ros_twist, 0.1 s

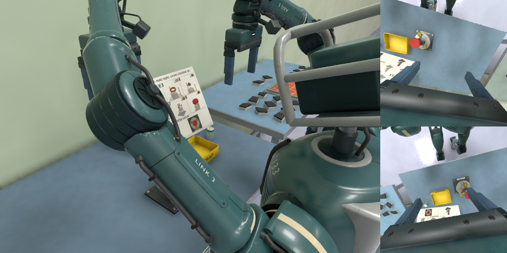R 327 -135 425, 0 0 -100, 0 100 0, 110. L 475 163 440, 0 0 -100, 0 100 0, 110. Base. Camera -17 501 672, 55 -67 -50, -77 -63 0

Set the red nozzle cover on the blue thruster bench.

right_twist: {linear: {x: 0.000, y: 0.000, z: 0.000}, angular: {x: 0.00, y: 0.00, z: 0.00}}
right_gripper: {position: 0.110}
left_twist: {linear: {x: 0.000, y: 0.000, z: 0.000}, angular: {x: 0.00, y: 0.00, z: 0.00}}
left_gripper: {position: 0.110}
cmd_vel: {linear: {x: 0.030, y: 0.011}, angular: {z: -0.01}}
